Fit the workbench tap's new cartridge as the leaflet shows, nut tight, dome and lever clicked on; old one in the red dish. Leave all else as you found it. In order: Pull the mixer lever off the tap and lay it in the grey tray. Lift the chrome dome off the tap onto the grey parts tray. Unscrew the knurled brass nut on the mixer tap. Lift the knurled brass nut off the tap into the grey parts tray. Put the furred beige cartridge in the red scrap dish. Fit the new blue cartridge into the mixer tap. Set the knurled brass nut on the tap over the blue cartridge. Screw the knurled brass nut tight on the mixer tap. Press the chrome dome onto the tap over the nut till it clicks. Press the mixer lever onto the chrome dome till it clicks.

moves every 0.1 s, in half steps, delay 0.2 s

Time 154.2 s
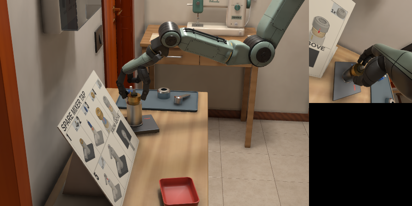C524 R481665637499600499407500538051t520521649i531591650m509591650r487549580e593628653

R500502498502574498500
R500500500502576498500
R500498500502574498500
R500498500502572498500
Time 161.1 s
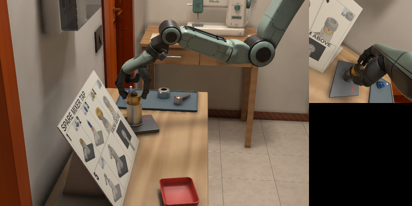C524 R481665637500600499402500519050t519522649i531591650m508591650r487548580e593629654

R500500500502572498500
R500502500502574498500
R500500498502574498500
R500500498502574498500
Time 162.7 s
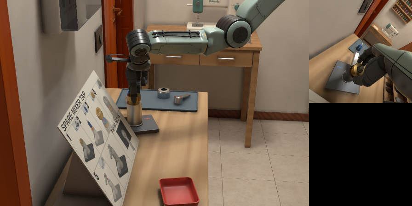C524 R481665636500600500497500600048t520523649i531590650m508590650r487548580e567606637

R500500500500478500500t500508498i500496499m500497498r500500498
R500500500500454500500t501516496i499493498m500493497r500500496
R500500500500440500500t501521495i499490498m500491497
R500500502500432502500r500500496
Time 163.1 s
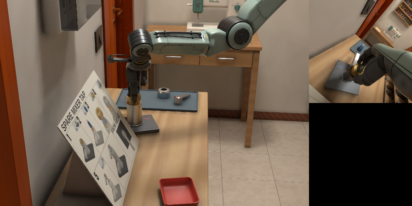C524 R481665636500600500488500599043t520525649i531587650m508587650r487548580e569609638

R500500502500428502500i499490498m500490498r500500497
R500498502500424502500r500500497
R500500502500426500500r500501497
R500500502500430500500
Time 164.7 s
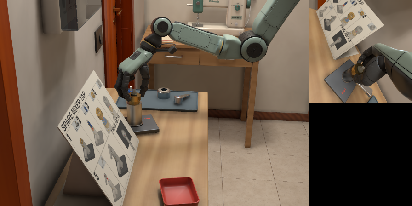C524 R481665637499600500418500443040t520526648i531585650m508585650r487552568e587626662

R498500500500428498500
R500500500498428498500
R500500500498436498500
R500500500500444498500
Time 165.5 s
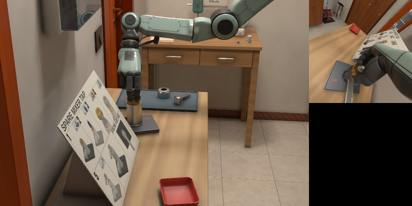C524 R481665637499600500499500400040t520526648i531585650m508585650r487552568e560605666

R500494500500484498500
R500490500
hold
hold
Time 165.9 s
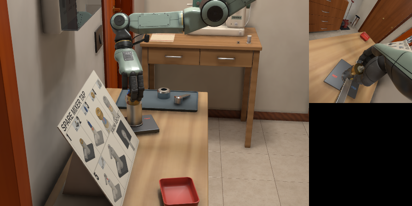C524 R481665637500600500528500404040t520526648i531585650m508585650r487552568e552594665

hold
R500472500
R502442502
R506432515500508500500
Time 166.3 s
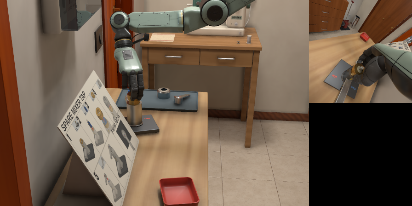C524 R481664637500600500528500404040t520526648i531585650m508586650r487552568e552594664

R511436532500516500500
R518468560500530500500
R524506585500548498500
R528530600500556498500
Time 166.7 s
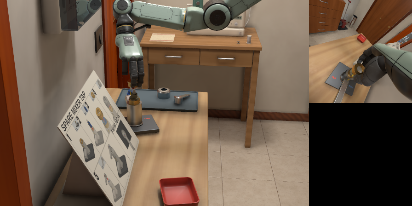C524 R482650640500600500522500402040t520526648i531585650m508586650r487552568e556599666

R530534602500556498500
R530536600500556500500
R528534598500554500500
R528534598500554500500
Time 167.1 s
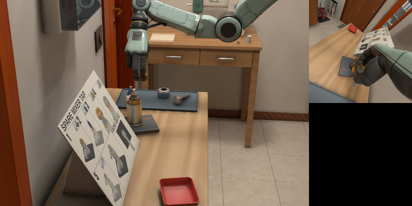C524 R487654661500600500483500402040t520526648i531585650m508586650r487552568e570614676

R528536598500554500500
R525554583502546500500
R518574562502534500500
R509590534502518500500
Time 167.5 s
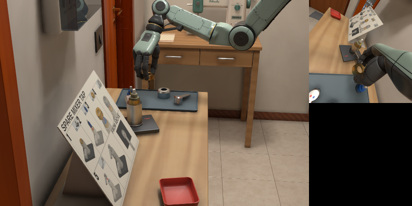C524 R493661680500600499448499415040t520526648i531585650m508586650r487552568e586623682

R502596511
R500584500502500500500
R500564498
R500544498
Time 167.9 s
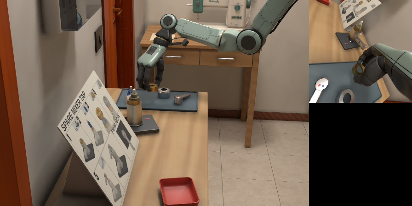C524 R496681691500600499431499428040t520526648i531585650m508586650r487552568e592627683

R500534498
R500520500
R500508500
hold
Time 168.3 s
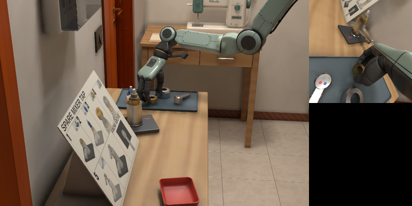C524 R496692691500600499431500428040t520526648i531585650m508586650r487552568e592627683

hold
Rt501517496i498492498m500492497
R500502500t500507499i499497500m500497499
R500500500t500499500i501500500m500500501
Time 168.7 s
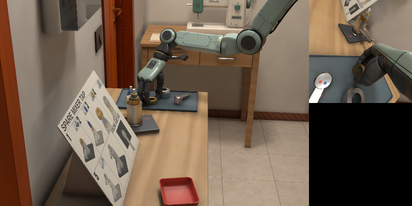C524 R496693691500600500431500428040t519526648i531585650m508586650r487552568e592627683

Ri500501500m500501500
R500498500i500501500
R500494500t500499500m500501500
R500470500t500498500i500502500m500502500
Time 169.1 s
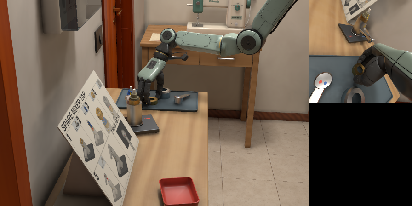C524 R496693691500600500431500428044t519524649i532587650m508587650r487552568e592627683

R500442498t500494500i500506500m500507500r500499502
R497416493i500507500r500497507
R495404483i500504500r500497508
R487414455500504498500t500499500r500498508
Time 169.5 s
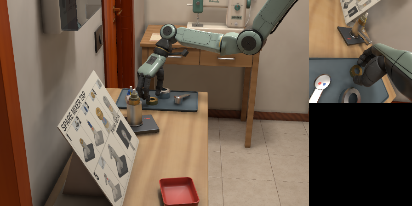C524 R496688691500600500431500428047t519523649i531588650m508589650r487552568e593627683

R478434425500508498500m501500500r500499505
R473448408498508498500r500500504
R472452402498508500500r500500502
R474456402500510500500
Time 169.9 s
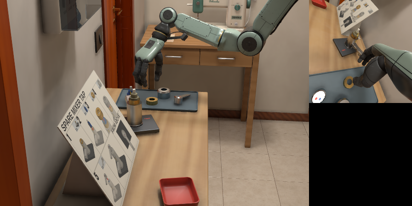C524 R493668682500600501428500430057t519518649i531594650m508594650r487548577e592627679

R473456404500510500500
R473456404498508502500
R473458404498508502500
R473462404500508500500
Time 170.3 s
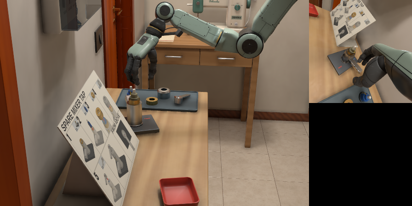C524 R487658660501600501424501435057t519518649i531594650m509594650r487549579e588626671

R474468413500508500500
R485500445
R495528481
R500526498
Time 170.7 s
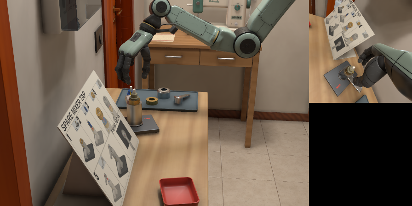C524 R482649639501600500420501441057t519518649i531594650m509594650r487549579e582623663

R502508502
hold
hold
R500520500t500502500i500498500m500498500
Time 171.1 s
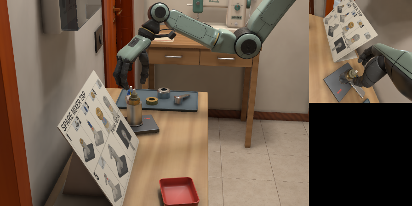C524 R481653637500600500419500441056t519518649i531594650m509594650r487549579e583624662

R502540500t500505500i500495500m500494500
R502546500t500509500i500492500m500491500
R502538500t500510500i500495500m500494500
R502522500t500504500i500495500m500495500
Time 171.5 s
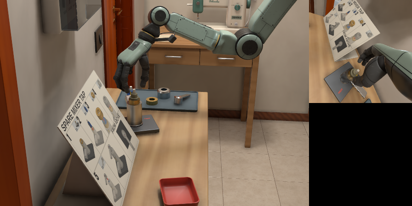C524 R481657637500600500419500441055t519519649i531593650m509593650r487549579e585625662

R500506500500502502500t500503500i500495500m500496500
Rt500500499i499499500m500498500
R502500500500500500500t501508499i499497500m499496499r500500498
Rt500501500i500497500m500497500r500500501
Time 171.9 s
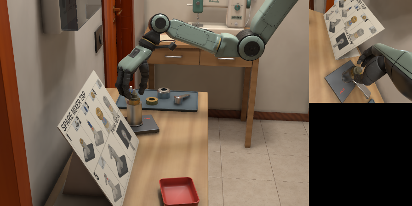C524 R481663637500600500419500441037t519528649i531584650m509584650r487549579e586626662

Rt500504501i500493500m500494500r500500501
Rt499504501i500492500m500492500
Rt500509500i500495500m500495500
Rt500505500i500495500m500495500
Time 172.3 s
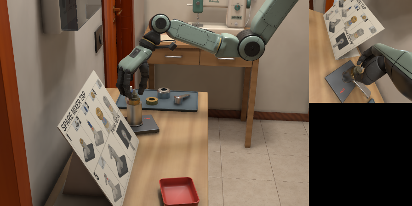C524 R481663637500600500419500441029t520531648i531580650m508580650r487548580e586626662

Rt500502500i500496500m500496500
Rt500504498i500497499m500497498r500500499
Rt501511496i499496498m500495497r500500496
Rt501516495i499495498m499494497
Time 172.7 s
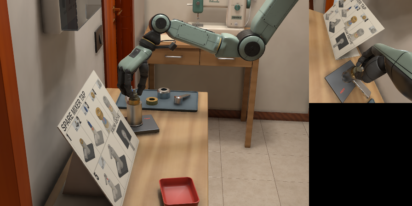C524 R481663637500600500419500441018t520537649i531573650m508574650r487549580e586626662

Rt501512497i499496499m499495498r500500496
R500498500t500508498i500497499r500500497
Ri499496499m500495498r500500497
Rr500500497
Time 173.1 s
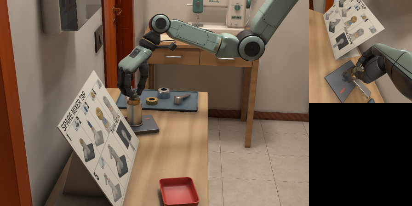C524 R481663637500600500419500441015t520539648i531573650m508574649r487549576e586626662

R500498500r500501497
R500486500
R500468500r500501497
R500446500
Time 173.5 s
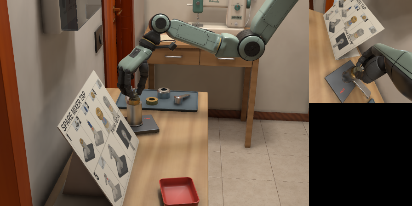C524 R481663637500600500419500441016t520539648i530573650m508574649r487549572e586626662

R503432492r500501497
R513444462500498500500t500509498
R526466429500494500500t501510497i500495498m500494498r499502499
R533492410500494498500t500509498i500496499m500495498
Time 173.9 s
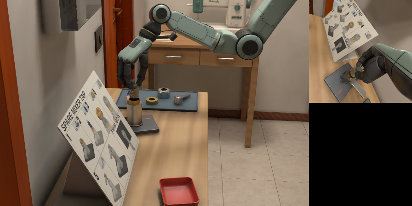C524 R481652636500600500419499441016t520539648i530573650m508574649r487550569e584624662

R535512402500494498500t501511497i500495499m500494498
R537522401500494500500t501512497
R537520403500494500500t501513496i499494498m500493497
R537520403498494500500t501511497i499495498r500500499
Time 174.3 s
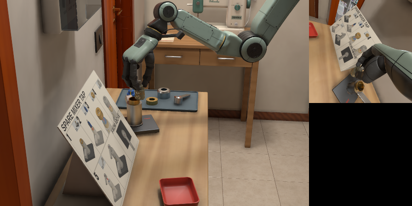C524 R488649617500600500422500438016t519539648i531573650m508574649r486552568e587625655

R537520401498494500500t501512496
R537520401500494500500t501511497
R537520401500492500500t501513496
R535520400498492502500
